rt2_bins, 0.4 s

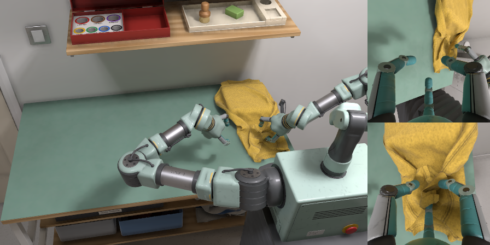R 518 -25 840, 56 25 -79, -41 -75 -52, 46, tips 0 -30 146, 27 16 147, -27 16 147. L 452 195 917, 38 -50 -78, 55 -55 62, 60, tips 0 38 146, 33 -19 146, -33 -19 147. Base. Camera -551 503 1993, 70 -11 -70, -14 -99 1

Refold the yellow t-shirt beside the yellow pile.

0 128 133 128 128 128 128 174 128 128 128 128 128 128 128 128 128 128 128 128 128 128 128 147 128 128 128 128 128 128 128 128 128 128 128 128
